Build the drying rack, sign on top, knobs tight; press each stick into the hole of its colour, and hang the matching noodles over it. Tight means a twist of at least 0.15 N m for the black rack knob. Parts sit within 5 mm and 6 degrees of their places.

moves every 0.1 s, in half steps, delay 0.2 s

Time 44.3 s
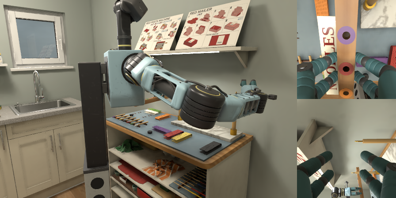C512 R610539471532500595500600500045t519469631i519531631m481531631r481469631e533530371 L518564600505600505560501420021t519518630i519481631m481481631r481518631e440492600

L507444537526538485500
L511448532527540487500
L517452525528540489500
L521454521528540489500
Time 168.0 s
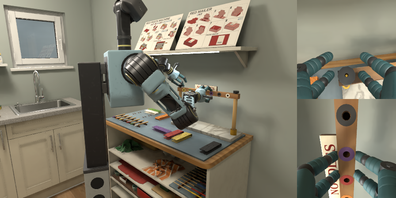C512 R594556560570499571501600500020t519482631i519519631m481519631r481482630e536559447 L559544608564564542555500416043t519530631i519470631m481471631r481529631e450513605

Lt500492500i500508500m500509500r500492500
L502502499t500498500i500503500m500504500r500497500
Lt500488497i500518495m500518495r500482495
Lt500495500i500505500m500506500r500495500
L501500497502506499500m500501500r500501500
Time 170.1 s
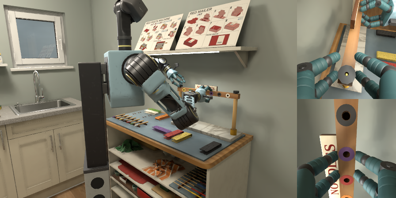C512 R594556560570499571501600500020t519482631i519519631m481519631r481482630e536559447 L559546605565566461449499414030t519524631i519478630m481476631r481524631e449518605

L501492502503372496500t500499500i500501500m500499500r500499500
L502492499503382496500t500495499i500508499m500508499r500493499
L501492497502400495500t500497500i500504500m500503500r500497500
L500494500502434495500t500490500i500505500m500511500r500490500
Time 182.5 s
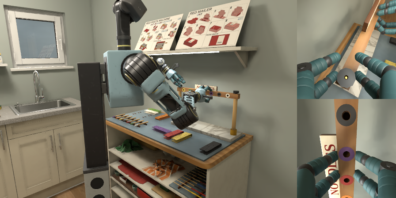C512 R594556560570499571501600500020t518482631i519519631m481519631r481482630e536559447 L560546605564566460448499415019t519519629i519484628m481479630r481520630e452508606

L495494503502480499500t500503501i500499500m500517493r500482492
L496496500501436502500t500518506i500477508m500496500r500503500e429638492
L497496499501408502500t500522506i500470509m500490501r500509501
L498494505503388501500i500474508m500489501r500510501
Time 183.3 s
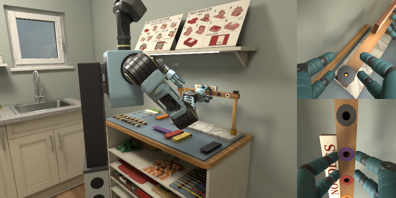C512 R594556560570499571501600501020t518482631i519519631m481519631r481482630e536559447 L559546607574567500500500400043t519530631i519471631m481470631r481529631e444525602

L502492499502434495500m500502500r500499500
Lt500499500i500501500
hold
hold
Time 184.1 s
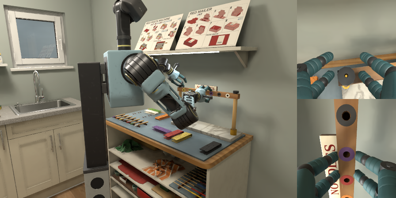C512 R594556560570499571501600501020t518482631i519519631m481519631r481482630e536559447 L560545608564565541554499416042t519529631i519471631m481471631r481529631e451512606

L499500498502504499500t500486496i500521493m500522493r500479493
L499500498500516500500t500495500i500505500m500505500r500495500
L499498498500534500500t500497501i500502501m500498501r500502501
L498500496499564503500t500503501i500497502m500502500r500499500e459582480
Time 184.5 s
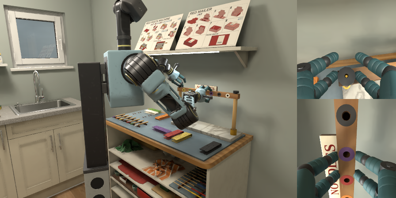C512 R594556560570499571501600501020t518482631i519519631m481519631r481482630e536559447 L560545608565564540552500414015t519517629i519486628m481479630r481521630e450514605

L498502496500592500500t500490496i500516493m500521492r500479492
L499502498500612500500t500479489i500532482m500536481r500464481
L499500498499620498500t500478489i500532480m500538479r500463479
L501498497498612496500t500489495i500517490m500534482r500466482
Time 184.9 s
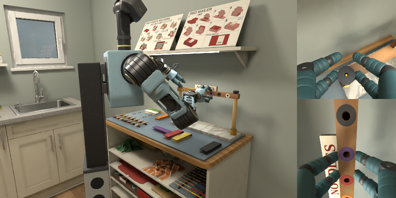C512 R594556560570499571501600501020t518482631i519519631m481519631r481482630e536559447 L559546607575566505506500400000t519509627i519495625m481480630r481520630e444526602

L500498496498602496500t500496499i500507497m500526489r500474489
L498496501498586496500t500503501i500498501m500517494r500483494e562350521
L497494504501570497500t500509503i500489504m500507498r500493498
L500496500501544497500t500510503i500487505m500505499r500496499
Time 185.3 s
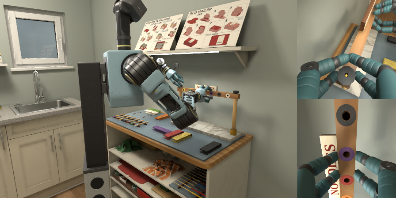C512 R594556560570499571501600501020t518482631i519519631m481519631r481482630e536559447 L559546605564565458446499416000t519509627i519497625m481480630r481520630e451512606

L498498501502498499500t500511503i500484505m500501499r500499499
L497500495501456502500t500512502i500483504m500495500r500505500
L501500493501420502500t500511501i500484502m500492500r500507500e428664484
L504498494500396500500t500508501m500492500r500507500
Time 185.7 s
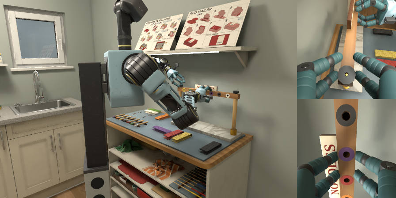C512 R594556560570499571501600501020t518482631i519519631m481519631r481482630e536559447 L559546606561565454440500420024t519522630i519482630m481478631r481523631e453507606

L502496504502378499500m500494501
L501494506502368499500t500500501i500500501m500500501r500500501
L501492502503374496500t500497500i500505500m500505500r500495500
L502492499502390495500t500490498i500516497m500516496r500485497
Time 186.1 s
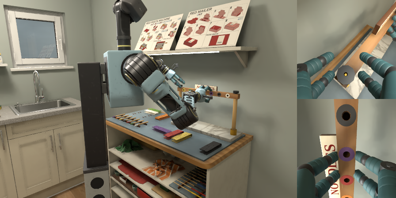C512 R594556560570499571501600501020t518482631i519519631m481519631r481482630e536559447 L559546607575566502503500400042t519529631i519471631m481471631r481529631e444526602

L500494500502422495500t500489500i500505500m500506500r500489500
L501496502503456496500t500495500i500504500m500504500r500496500
Lt500497501i500502501m500498501r500503501
L497498499501496502500t500496498i500508498m500509497r500492497
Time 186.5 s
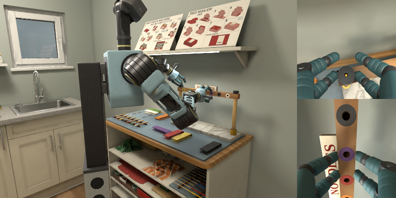C512 R594556560570499571501600501020t518482631i519519631m481519631r481482630e536559447 L560545608565564540553500415023t519519631i519480630m481477631r481521631e450514605

L497500499499510503500t500487494i500521491m500523491r500477491
L499500498498526501500t500479490i500531483m500535483r500465482
L499500498500554500500t500483492i500525485
L499502498500582500500t500492497i500513493m500530485r500469485e457580477
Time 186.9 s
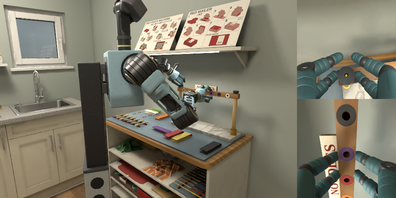C512 R594556560570499571501600501020t518482631i519519631m481519631r481482630e536559447 L560545608566565538549500413000t519508626i519496625m481480630r481520630e449516605

L499502498500604500500t500499500i500502499m500521491r500477491
L499502498500618500500t500506502i500493503m500511496r500487496
Rt501532482m500456469 L501500497499616498500t500512504i500485506m500502500r500497500
L503500496498604496500i500486505m500502500r500496499
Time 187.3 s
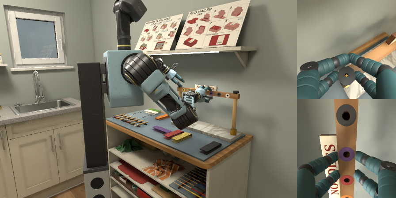C512 R594556560570499571501600501020t518482631i519519631m481519631r481482630e536559447 L559545606575566497495500400000t519509627i519496625m481480630r481521631e444526602

L499500498498590496500t500501501i500497501m500511497r500488496
L496496502499576498500t500490496i500513494m500522492r500478491e569346513
L497494504501560497500t500483492i500523488m500530486r500471486
L500496500501516497500t500491496i500514493m500523490r500477490e521470501
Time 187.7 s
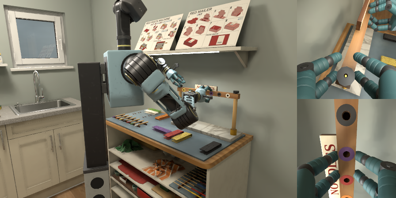C512 R594556560570499571501600500020t519482631i519519631m481519631r481482630e536559447 L559546606561565455441499419010t519515629i519488628m481479631r481520630e453507606

L499498498500466500500t500508502i500492503m500507497r500493497
L498498496500420500500t500519505i500476507m500494500r500506500
L500498496502394499500t500520505i500474507m500491501r500509501
L501496502502378499500t500513503i500480505m500491501r500511501
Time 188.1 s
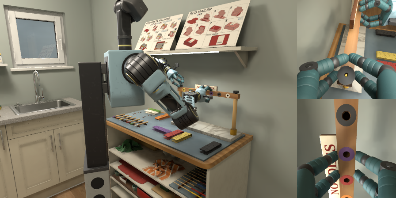C512 R594556560570499571501600500020t519482631i519519631m481519631r481482630e536559447 L559546605564565460448499415009t519516628i519490627m481478631r481521630e450513605

L502492504504372498500m500493501r500507501
L503490501503376496500i500496500m500497500r500503500
L502490499502388495500t500501500m500500499
L502490499501414493500m500501500r500499500
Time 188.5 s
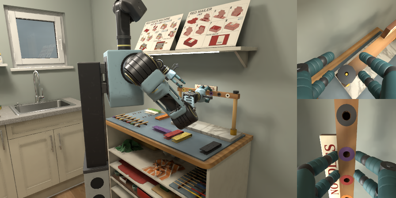C512 R594556560570499571501600500020t519482631i519519631m481519631r481482630e536559447 L559546607573567514518501402041t519528631i519471631m481470631r481530631e444524603

L503494501502448495500m500501500
hold
hold
hold
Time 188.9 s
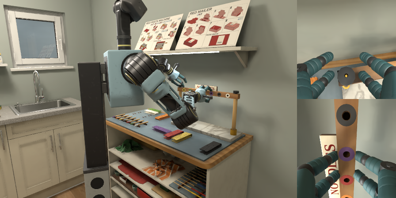C512 R594556560570499571501600500020t519482631i519519631m481519631r481482630e536559447 L560545608564564541554500416042t519529631i519471631m481471631r481529631e451512605

hold
L499500498t500492500i500508500m500509500r500492500
Lt500496499i500506499m500506499r500494499
Lt500485496i500522494m500523493r500477493
L499500498500504500500t500495500i500504500m500505500r500495500
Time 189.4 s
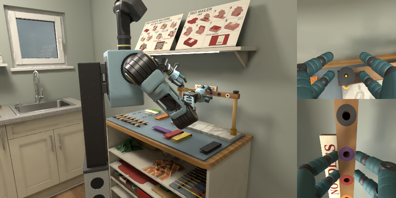C512 R594556560570499571501600500020t519482631i519519631m481519631r481482630e536559447 L559545608564564542555500416036t519526631i519473631m481474631r481526631e451512605

L499500498500518500500i500503501m500498501r500502501
L499500498500536500500m500500501r500500501
L499502498501564502500t500490496i500517493m500521492r500479492
L499500498501590502500t500478489i500533482m500537481r500463481
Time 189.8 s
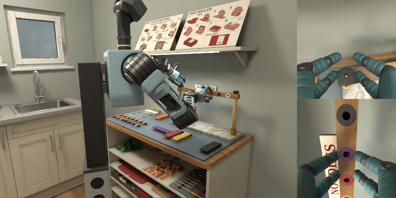C512 R594556560570499571501600500020t519482631i519519631m481519631r481482630e536559447 L559545608566565538549500413021t519519631i519482630m481477631r481523631e448517605

L499500498500610500500t500476488i500535478m500539477r500460477
L498500496499620498500t500488494i500518489m500533482r500465482
L500498496498616496500t500496498i500507496m500525488r500473487e534448519
L500498496498606496500t500503501i500498501m500516494r500482493
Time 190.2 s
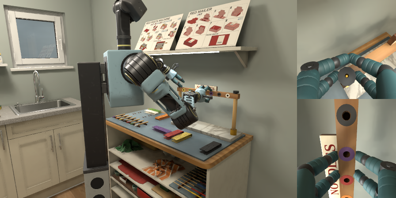C512 R594556560570499571501600500020t519482631i519519631m481519631r481482630e536559447 L559546607575566498498500400000t519508626i519498624m481481630r481521631e445526602

L498496501498590496500t500509503i500489504m500506498r500492497e566348521
L497496504501572497500t500511504i500484506m500502500r500498500
L500496500501536497500t500510503m500501500r500498500
L499498498500486500500t500509502i500486504m500498500r500502500
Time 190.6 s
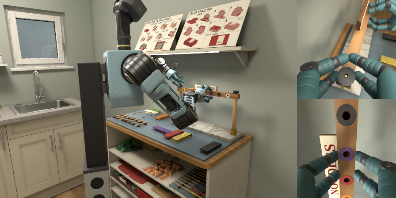C512 R594556560570499571501600500020t519482631i519519631m481519631r481482630e536559447 L559546606561565454440500420004t519513628i519493626m481480630r481521630e455504606

L499502494501438502500t500510501i500486502m500493500r500506500
L501500493501402502500t500509501i500488501m500492500r500507500
L504494498502378499500m500493500
L503492505504368498500t500502500i500496500
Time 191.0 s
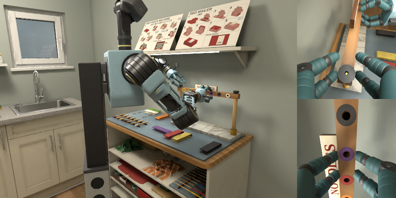C512 R594556560570499571501600500020t519482631i519519631m481519631r481482630e536559447 L559546605565566461449499414033t519526631i519477631m481475631r481525631e448519604

L502492504503370496500t500499500i500501500m500501500r500498500
L502492499502384495500t500494499i500510499m500510499r500490499
L501494497502404495500t500494500i500505500m500505500r500494500
L500496500503440496500m500504500r500496500
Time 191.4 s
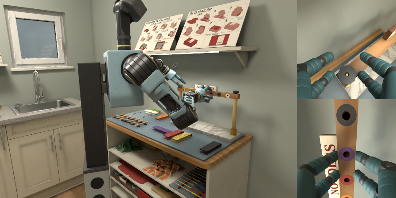C512 R594556560570499571501600500020t519482631i519519631m481519631r481482630e536559447 L559546607573566517523500403041t519529631i519472631m481471631r481528631e445523603

Lt500487496i500518494m500518494r500482494
Lt500477490i500535483m500535483r500466483
L497500499500504500500t500469483i500545470m500545470r500455470
L499500498500518500500t500478488i500532477m500543471
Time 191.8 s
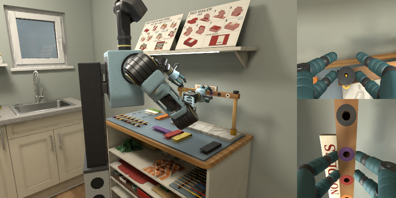C512 R594556560570499571501600500020t519482631i519519631m481519631r481482630e536559447 L559545608564564542554500416018t519518629i519484629m481479630r481521630e450513605

L499500498500538500500t500489494i500516489m500538477r500461476e471554487
L499500498499568503500t500495498i500508495m500531484r500468483
L499502498499594503500t500501501i500499500m500523491r500477490
L499502498500612500500t500507503i500491504m500514496r500486495
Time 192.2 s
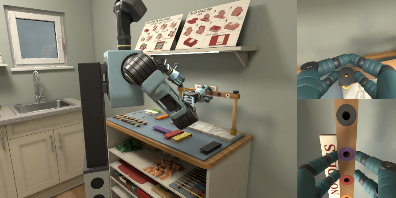C512 R594556560570499571501600500020t519482631i519519631m481519631r481482630e536559447 L560545608569565532542500409000t519508625i519499623m481480630r481520630e446520604

L499502498499620498500t500513505i500483507m500504500r500496499
L501500497498616496500t500513504i500482506m500501500r500498499
L501500497498608496500t500499500i500499500m500515495r500484494
L498496501498588496500t500484493i500521488m500531485r500468485e573352517
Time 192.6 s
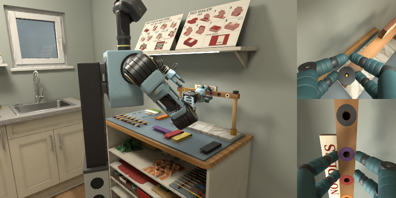C512 R594556560570499571501600500020t519482631i519519631m481519631r481482630e536559447 L559546606573566483478500403013t519517629i519489627m481479630r481522631e446521604

L497490504500568496500t500474486i500535477m500542474r500460475
L498490501501526497500t500484491i500524485m500535480r500466481
L496494497502476499500t500505502i500497502m500516494r500484494
L497496495500430500500t500519506i500475509m500495500r500504500e426648490
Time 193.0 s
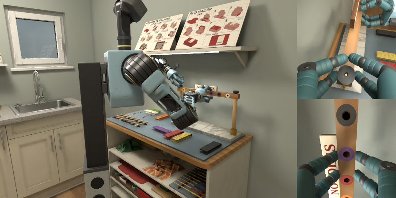C512 R594556560570499571501600500020t519482631i519519631m481519631r481482630e536559447 L559546606556565449433500426000t519508624i519499621m481481630r481520630e457501606

L499496494502396499500t500522506i500470509m500490501r500509501
L499494503502376499500i500474507m500490501r500511501
L501490506503366496500t500508502i500486503m500492501r500509501
L503488501502370495500t500502501i500495501r500504501
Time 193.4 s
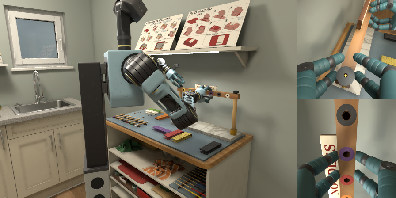C512 R594556560570499571501600500020t519482631i519519631m481519631r481482630e536559447 L559547606571566476468499405032t519526630i519478629m481474631r481524630e445524603

L502486499503384492500m500499500r500501500
L502488499503410492500t500499500m500502500r500499500
L504492503503444492500r500497500
Li500501500
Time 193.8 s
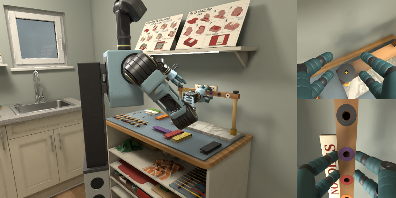C512 R594556560570499571501600500020t519482631i519519631m481519631r481482630e536559447 L559546607568566530540501408045t519531631i519470631m481469631r481532631e448517605

Lt500499500r500499500
hold
L498496496
hold
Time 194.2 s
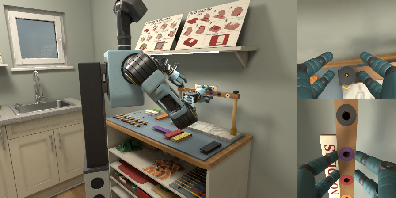C512 R594556560570499571501600500020t519482631i519519631m481519631r481482630e536559447 L559545608564564542555500416043t519530631i519470631m481471631r481529631e450512605

hold
L501498497
hold
hold
hold
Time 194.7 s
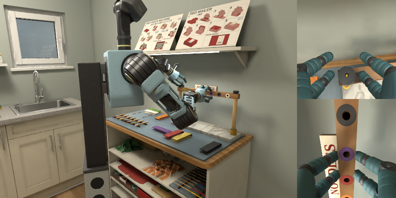C512 R594556560570499571501600500020t519482631i519519631m481519631r481482630e536559447 L559545608564564542555500416043t519529631i519471631m481471631r481529631e451512606

Lt500490500i500509500m500510500r500491500
L499498498500502500500t500496499i500506499m500506499r500495499
Lt500485495i500522493m500523492r500478493
Lt500494500i500505500m500506500r500496500
L501500497500502500500t500497501i500502501m500499501r500502501
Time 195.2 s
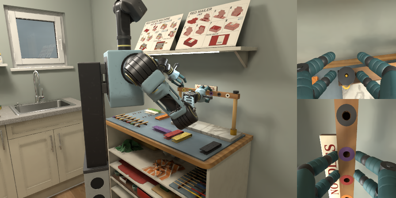C512 R594556560570499571501600500020t519482631i519519631m481519631r481482630e536559447 L559545608564564542554500416031t519523631i519476631m481477631r481524631e450512605

L501498497500504500500i500496503m500500501r500500501
L501500497500518500500t500491496i500516494m500520492r500480493
L499500498500532500500t500479489i500532482m500536481r500464482
L499500498500542500500t500478488i500534479m500539478r500463479
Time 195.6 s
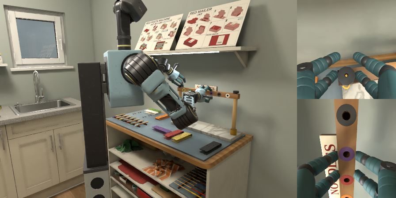C512 R594556560570499571501600500020t519482631i519519631m481519631r481482630e536559447 L559545608565564540553500415021t519519631i519482630m481477631r481523631e450514605

L498498496500546500500t500490495i500517490m500533484r500468484
L498498496500548500500t500498499i500505497m500524489r500475489
L498498496500550500500t500504502i500496502m500514495r500485494
L498498496500550500500t500510504i500487505m500504499r500495498e490514494
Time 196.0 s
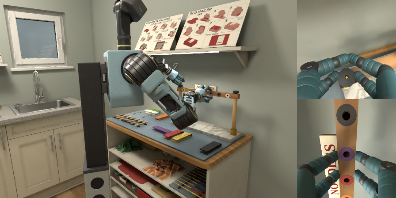C512 R594556560570499571501600500020t519482631i519519631m481519631r481482630e536559447 L560545607573565523531500405000t519508626i519497624m481481630r481521631e445524603

L498500496500550500500t500511504i500485506m500501500r500497499
L498500496500548500500t500506502i500491503m500505499r500493498
L501498497500548500500t500495498i500506498m500515495r500484495
L501498497500548500500t500485494i500521490m500526489r500473489
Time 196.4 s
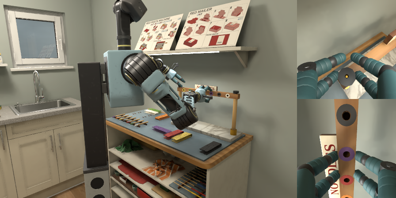C512 R594556560570499571501600500020t519482631i519519631m481519631r481482630e536559447 L560545607576565501502500400015t519518630i519486629m481479630r481522631e443526602

L501500497500548500500t500480490i500529483m500535481r500465481
L498500496502548499500t500487493i500520488m500532483r500466482
L498498496502546499500t500495498i500508495m500527488r500472487
L498498496500532500500t500502501i500499501m500517494r500481493
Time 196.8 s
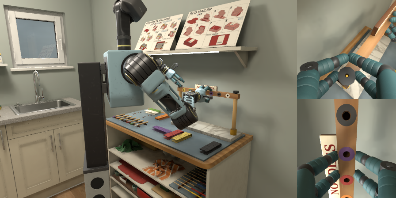C512 R594556560570499571501600500020t519482631i519519631m481519631r481482630e536559447 L560545606573565479473500404000t519508626i519498624m481481630r481521631e446523603

L499498498500518500500t500508503i500490504m500508498r500491497
Lt500512504i500484506m500501500r500498499
Lt500507503i500489504m500504500r500494498
Lt500497499i500502499m500513496r500484494
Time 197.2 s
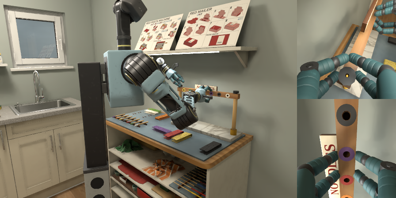C512 R594556560570499571501600500020t519482631i519519631m481519631r481482630e536559447 L560545606569565467457500410003t519513628i519494626m481481630r481522631e448519604

Lt500486494i500519490m500525489r500472488
Lt500480490i500528483m500534481r500464480
Lt500486493i500521488m500532483r500466482
L498500496t500495498i500508496m500527487r500471486
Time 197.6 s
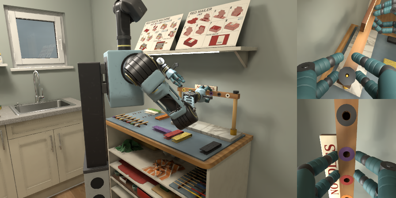C512 R594556560570499571501600500020t519482631i519519631m481519631r481482630e536559447 L560545606569565467457500410000t519510626i519496625m481481630r481521631e448519604

Lt500501501i500499501m500518493r500480492
Lt500508503i500490504m500509497r500489496
Lt500512504i500484506m500501500r500497499
L499500498t500508503i500489504m500505499r500493498
Lt500497499i500504499m500516495r500483494
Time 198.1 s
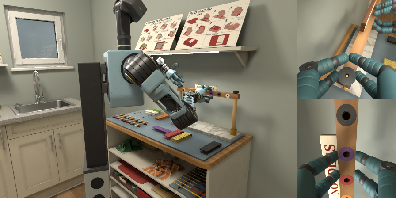C512 R594556560570499571501600500020t519482631i519519631m481519631r481482630e536559447 L560545606569565467457500410008t519515628i519491627m481480630r481522631e448519604

Lt500485494i500520490m500527488r500472487
Lt500483493i500523488m500530486r500469485
Lm500529486
L498500496500496500500t500498499i500504497m500522491r500476490
